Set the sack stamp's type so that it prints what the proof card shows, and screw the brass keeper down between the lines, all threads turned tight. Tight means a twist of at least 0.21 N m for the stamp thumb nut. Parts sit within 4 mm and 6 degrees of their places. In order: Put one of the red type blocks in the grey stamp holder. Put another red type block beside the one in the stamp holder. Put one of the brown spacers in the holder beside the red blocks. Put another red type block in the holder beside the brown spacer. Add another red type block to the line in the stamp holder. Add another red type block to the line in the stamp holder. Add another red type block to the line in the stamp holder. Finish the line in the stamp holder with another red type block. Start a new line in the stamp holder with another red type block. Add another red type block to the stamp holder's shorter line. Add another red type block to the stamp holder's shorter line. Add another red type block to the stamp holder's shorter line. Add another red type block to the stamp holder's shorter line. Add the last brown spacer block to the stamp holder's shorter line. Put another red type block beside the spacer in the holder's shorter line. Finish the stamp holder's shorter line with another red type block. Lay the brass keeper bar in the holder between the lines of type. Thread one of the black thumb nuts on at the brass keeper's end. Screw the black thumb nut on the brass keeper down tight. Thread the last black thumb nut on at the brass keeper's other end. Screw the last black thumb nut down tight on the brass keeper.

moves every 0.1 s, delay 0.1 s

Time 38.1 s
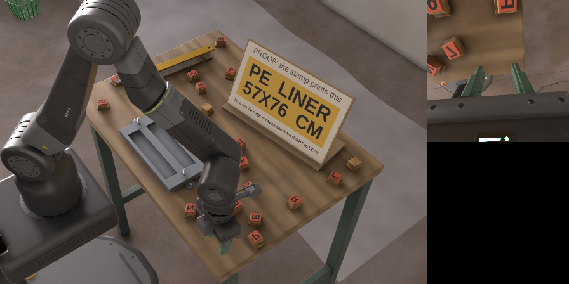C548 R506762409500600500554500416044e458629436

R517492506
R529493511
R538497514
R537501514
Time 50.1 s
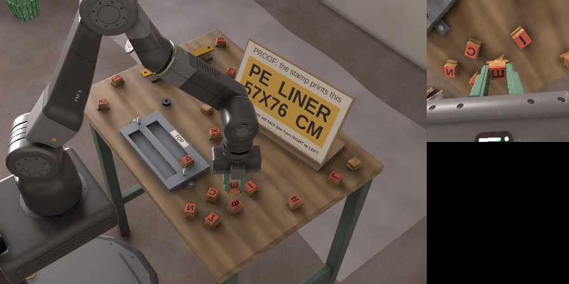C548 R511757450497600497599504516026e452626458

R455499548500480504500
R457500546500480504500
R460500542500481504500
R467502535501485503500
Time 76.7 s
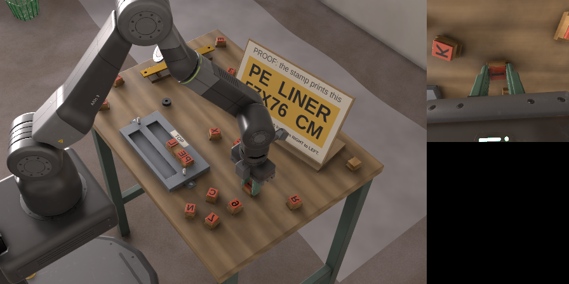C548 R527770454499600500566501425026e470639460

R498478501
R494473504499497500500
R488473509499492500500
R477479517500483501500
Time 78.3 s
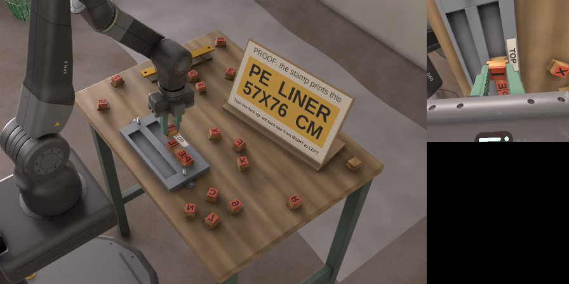C548 R471758494491599492582512556026e432622477

R494508504501496501500
R498505501
hold
R500499500500500500500
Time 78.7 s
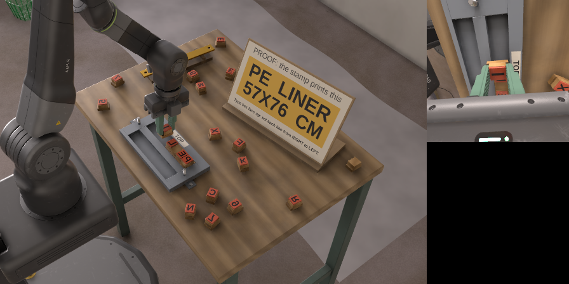C548 R470760495490599493580512559026e433623479

hold
R499501499
R500507499
R500513499500499500500
R501514498
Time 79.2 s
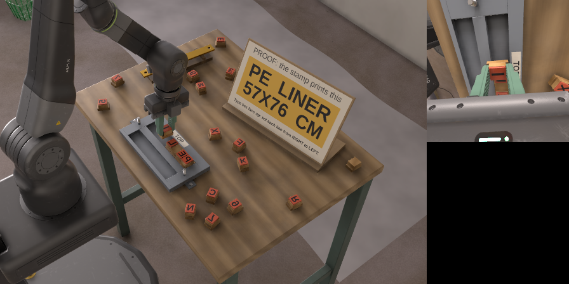C548 R470762495490599493580512559026e435624481

R502510496
R503506497
R502504499501500499500
R500506499504500495500
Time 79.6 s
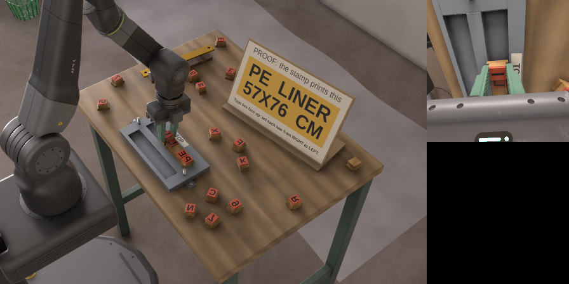C548 R471767494490599493579512560026e438626483

R498507499507500491500
R499504499505500493500
hold
hold
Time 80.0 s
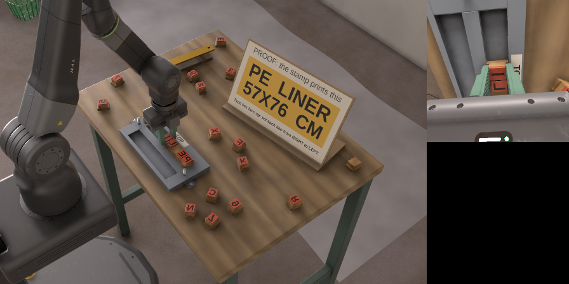C548 R471769494499600500580501560026e437625482

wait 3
R500500499
hold
hold
R499500499500500500518
hold
hold
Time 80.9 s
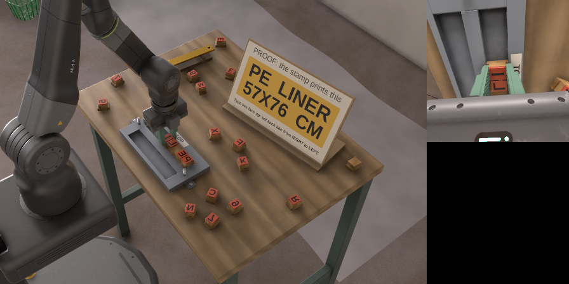C548 R471769494499600500580501560026e437625482

hold
hold
hold
R500498500
R500490499
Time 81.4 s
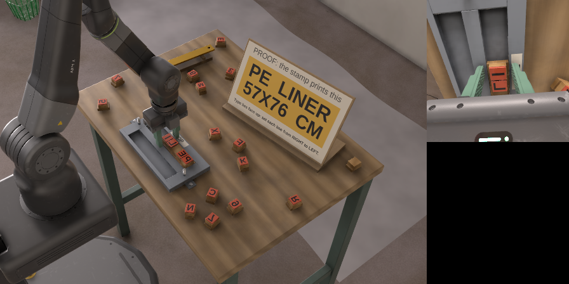C548 R471769494499600500580501560044e437625482

R500483498500502500500
R501481492500509500500
R504484485500517500500
R507490476500528500500
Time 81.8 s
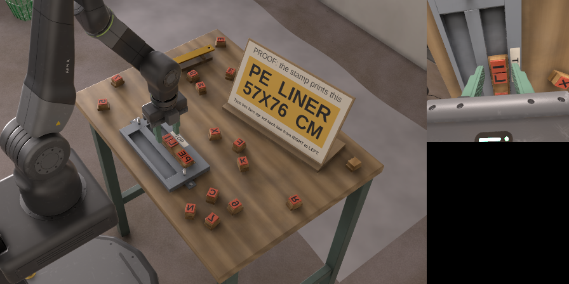C548 R471763492499600500583501556044e433622477

R509496469500537500500
R510499464500542500500
R511499461499545500500
R511499460499546499500
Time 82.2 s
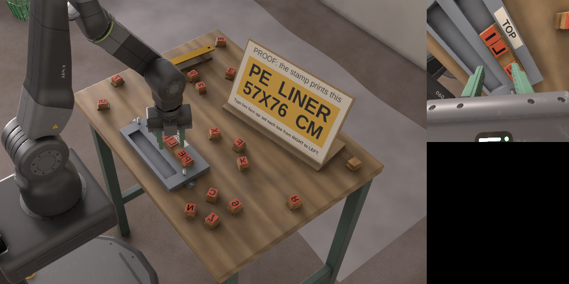C548 R476760477499600501600501497044e434620467

R511500461499545499500
R511500461499545500500
R511500461500546500500
R511500462500546500500
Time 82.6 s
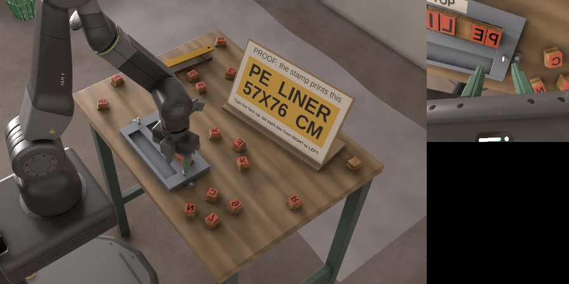C548 R482760460499600500574501433044e439620460

R511500462499544500500
R510500465499540500500
R509499470499536500500
R507501476499529500500
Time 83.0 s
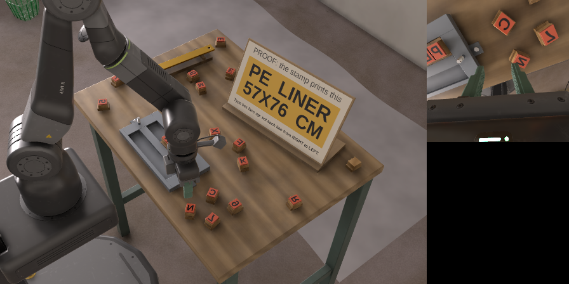C548 R487761444500600501517501402044e443621453

R505503482499522500500
R503505489500514499500
R501506494500507499500
R499504498
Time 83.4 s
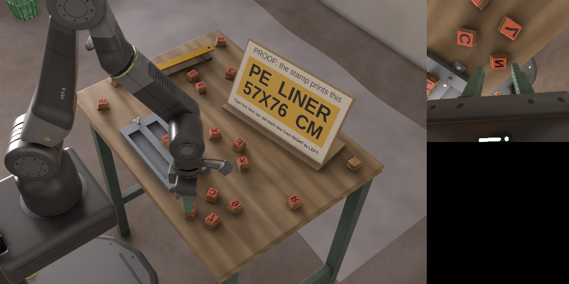C548 R489762437500600501488501401044e447623450

hold
hold
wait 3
R500500501
hold
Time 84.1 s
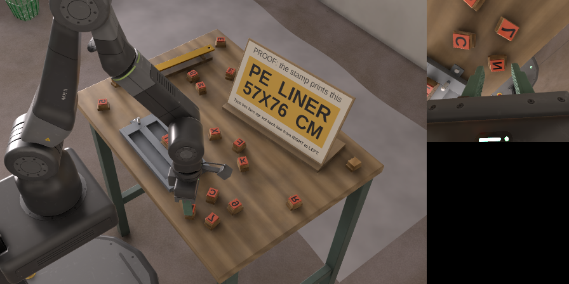C548 R489763437500600500487501401044e447623450

R499499501
hold
hold
R499506500
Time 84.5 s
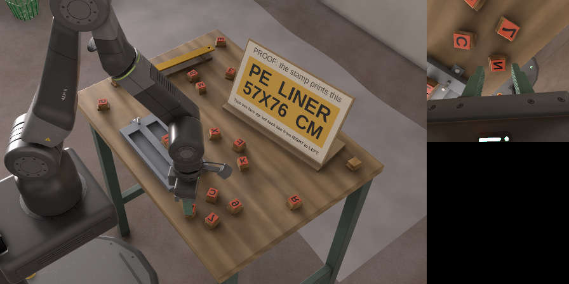C548 R489763437500600500487500401044e447623450

R499511500500501500500
R499513500
R500513500
R500510500
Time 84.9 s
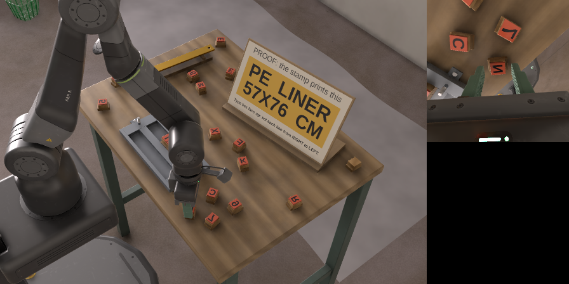C548 R489768437500600500486500401044e453626450

R499506500
hold
hold
R500499501500500500469
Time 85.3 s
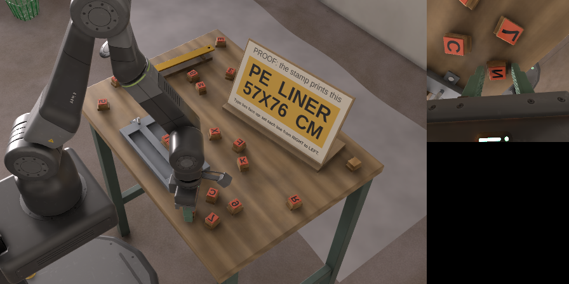C548 R489770437500600501486501401044e454627451

hold
hold
R499500500
hold
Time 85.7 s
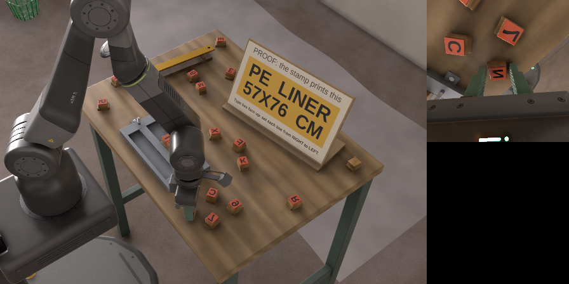C548 R489770437500600501486501401026e455627451

hold
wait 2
R499489500
R499477501500501500500
R496472509499503500500
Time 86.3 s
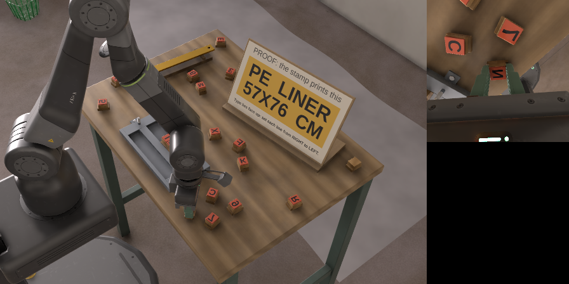C548 R489767437500600501486501401026e449624450

R493473519499506501500
R488481534499512502500
R484490548498517502500
R481496557498520502500
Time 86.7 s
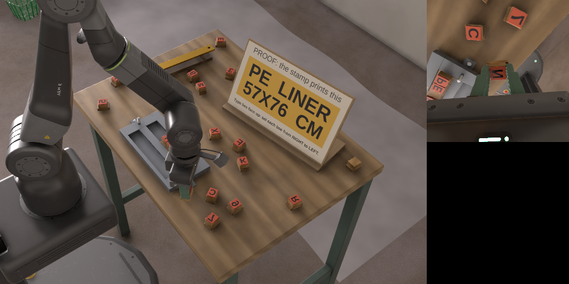C548 R485757448498600498472498404026e437619457

R479499560498521502500
R478501561498522502500
R479501561498522502500
R480500559498521502500
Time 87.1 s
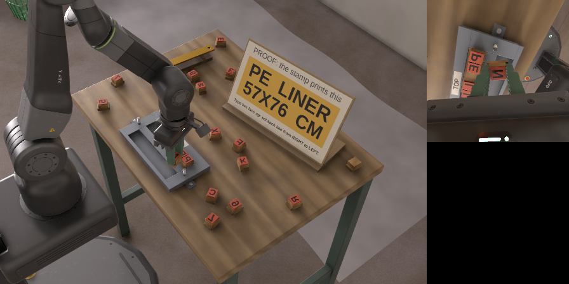C548 R476757474495600495443493418026e431619468

R482500554498519502500
R484503544498516501500
R488506534499512501500
R493508521500507501500
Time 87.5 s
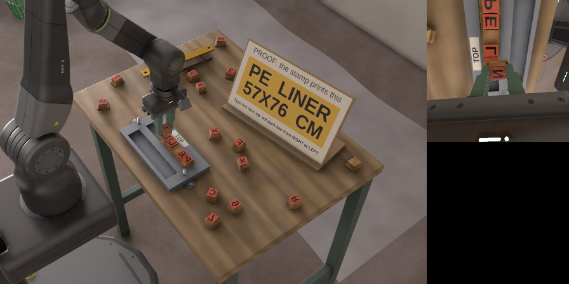C548 R468758496492599492424489436026e429621478

R497508510500504500500
R498505503
R499502500
hold
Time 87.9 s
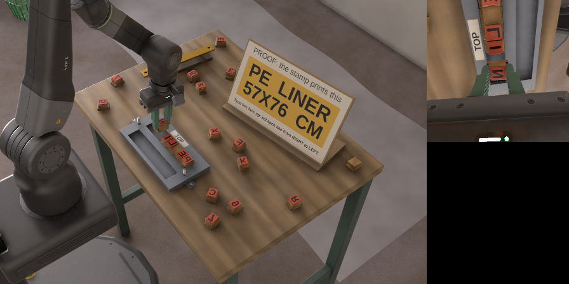C548 R467760500491599492420488441026e431623481

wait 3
R500499499
hold
hold
R500500499
hold
hold
R499506499
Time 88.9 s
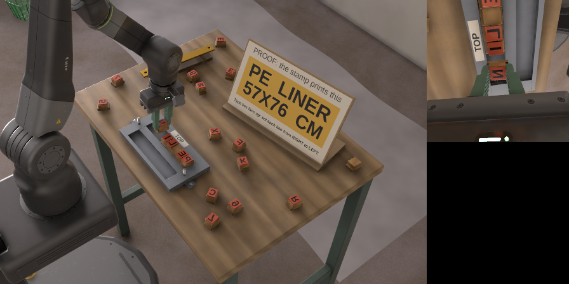C548 R467760500491599492420488441026e431623481

R500512498501500501500
R501513497
R503511496
R502507497
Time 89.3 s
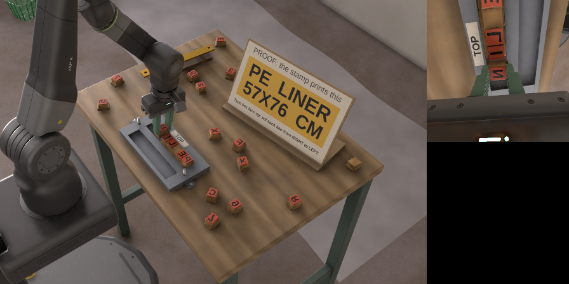C548 R468766499490599493421488441026e435625484

R502504499501500498500
R500505499504500494500
R498507498506500491500
R499504499505500493500
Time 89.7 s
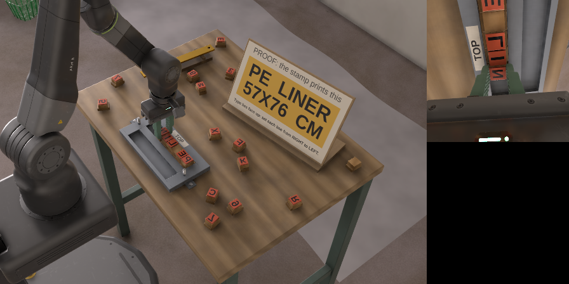C548 R468769498498600499420497440026e435625485

hold
hold
R499500499500500500518
hold
hold
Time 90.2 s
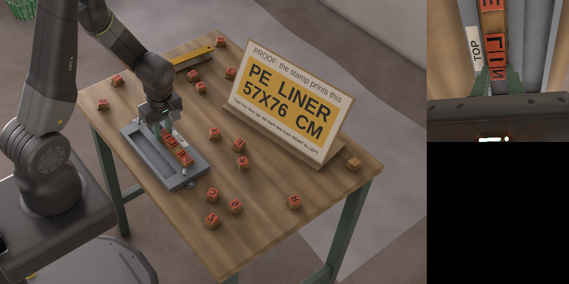C548 R468769498500600501420500440026e434625484

hold
hold
hold
R500498500
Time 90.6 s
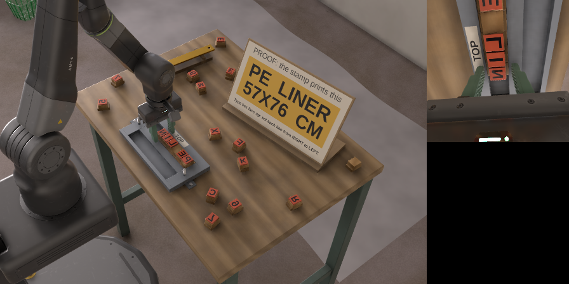C548 R468769498500600501420500440044e434625484

R500491500
R500483502500499500500
R503481509500493500500
R507484519500486500500
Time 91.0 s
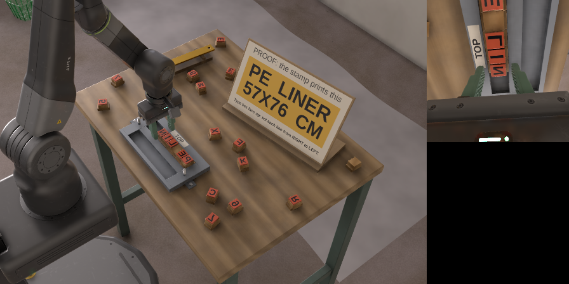C548 R468764499500600501421500438044e430622480

R513490532500478500500
R517496542500471500500
R520499549500466500500
R522500553500463500500
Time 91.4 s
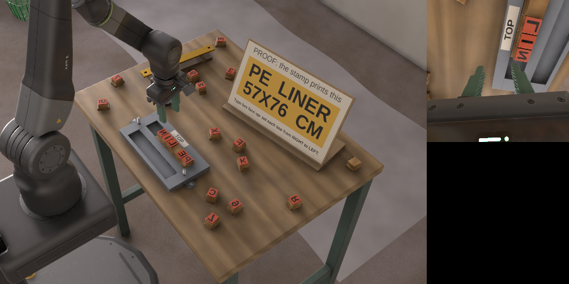C548 R474760515500600500450500414044e432626487

R522500555500461500500
R522500556501460500500
R523499556501461500500
R523499555501461500500
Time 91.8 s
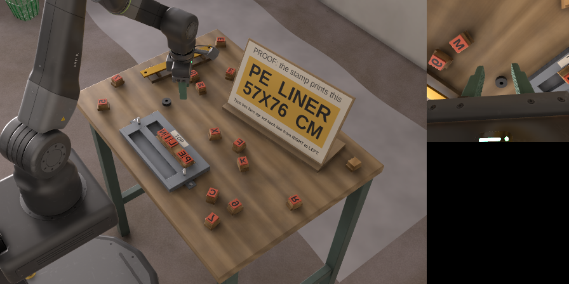C548 R484761540499600500508500400044e438635501

R522499554501460500500
R522499554501461499500
R522499555501461499500
R522500555500461500500
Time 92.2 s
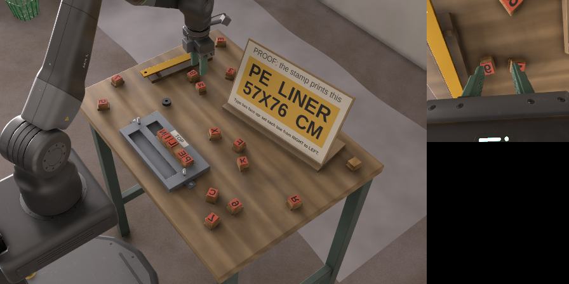C548 R494760565500600500563500422044e443647514

R522500554500461500500
R521499551501463500500
R519498545501467500500
R516499539501472499500
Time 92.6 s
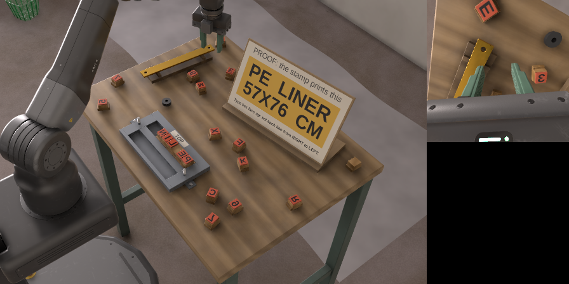C548 R503761589499600499595501470044e448665527

R513501532501478499500
R510502524501483500500
R506504514501489500500
R503505506501495500500
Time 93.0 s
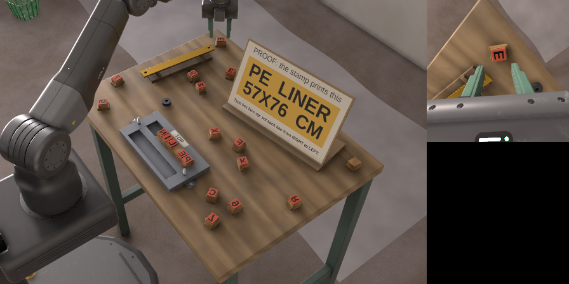C548 R508762602499600499600501501044e451679534

R501503501501498500500
hold
hold
hold
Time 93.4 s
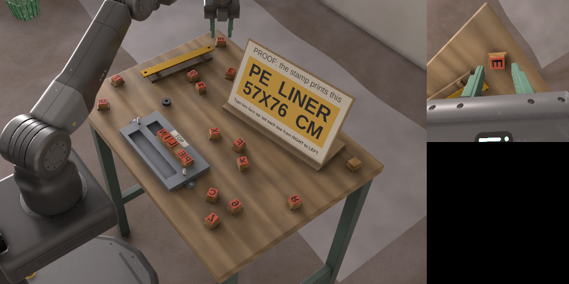C548 R508763603499600500600501504044e451680534

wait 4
R499504500500501500500
R499510502500502500500
R499513502
R499512500500501500500
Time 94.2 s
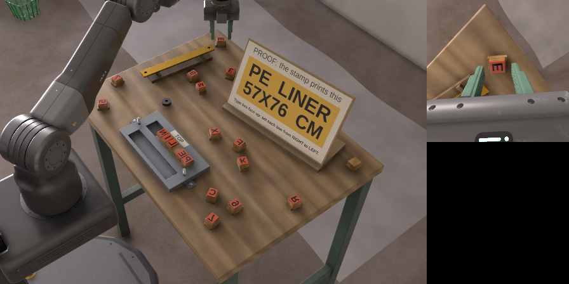C548 R508767605499600500600501502044e451683536

R499509499
R500506499
hold
hold
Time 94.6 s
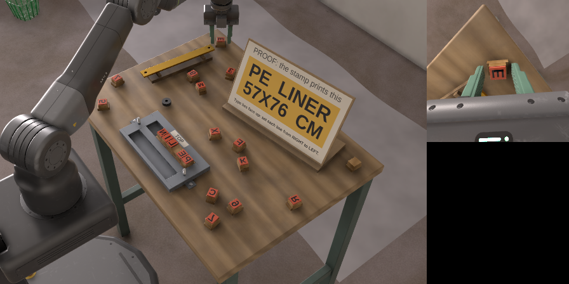C548 R508770605499600500600501502044e451685536

R500498498500500500469
hold
R500499499
hold
hold
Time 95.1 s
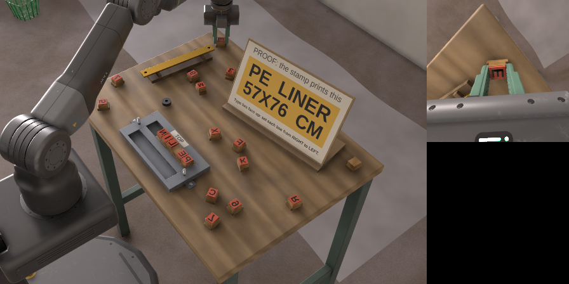C548 R508770605499600499600501502026e452685536

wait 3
R499489499
R499479498501501500500
R497472493500504500500
R494472486500509500500
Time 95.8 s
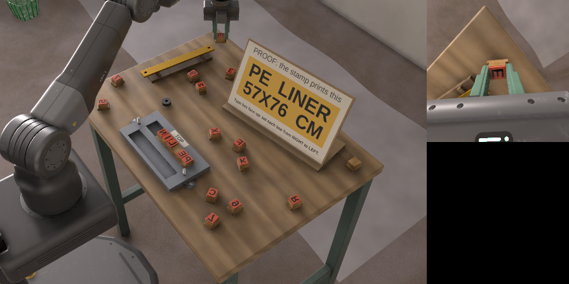C548 R507763604499600500600501499026e451680534

R489479475500517500500
R484487464499525501500
R479494454498532502500
R475498447498537501500
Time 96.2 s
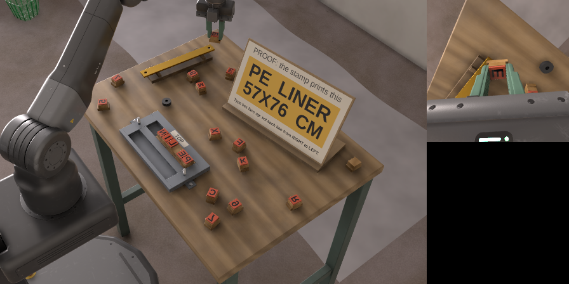C548 R501757589498600499593501463026e446661525

R474499444498540501500
R474498443497541501500
R474499443497540501500
R473500443497540501500
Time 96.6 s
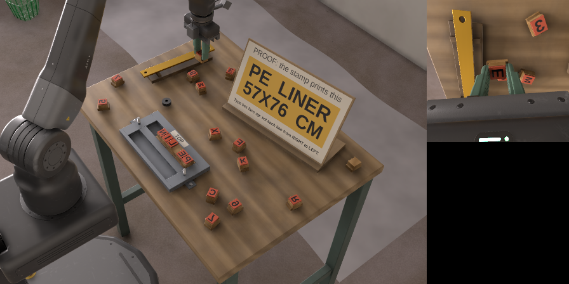C548 R490757564496600498554500416026e440643511

R474499443497541501500
R474499443496541501500
R473499444496540501500
R474499444496540500500
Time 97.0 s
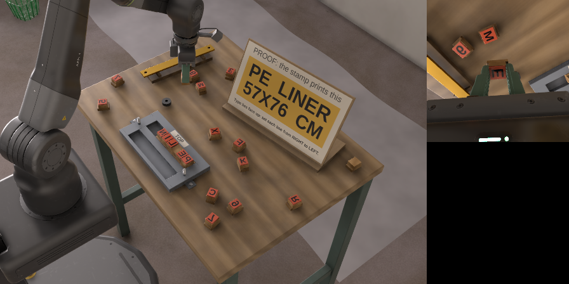C548 R478757539494600496494496400026e435631498

R475499445496540500500
R475500448495538500500
R478500453495533500500
R481499460496529499500
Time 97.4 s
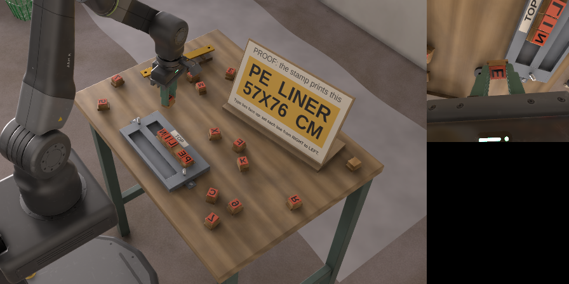C548 R468757516491599494441490420026e429624486

R485501468497523499500
R489504476498517500500
R494507485499511500500
R497507492499505500500
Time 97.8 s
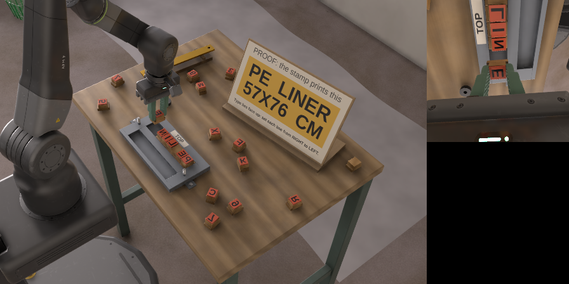C548 R464759505490599494421489439026e428622481

R498505497
hold
hold
R500499500
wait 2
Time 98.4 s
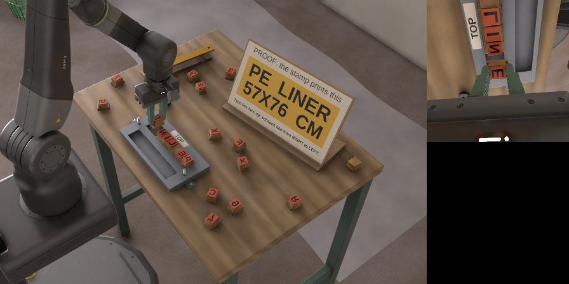C548 R463760504490599493421488440026e429622482

hold
R500500501
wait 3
R499507499
R499514499
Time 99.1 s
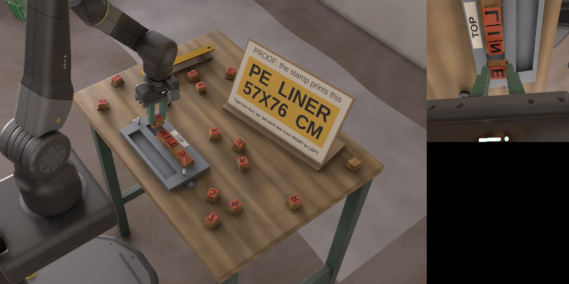C548 R463760505490599493421488440026e429623483

R501514498
R502510496
R502506497
R501504499500500499500
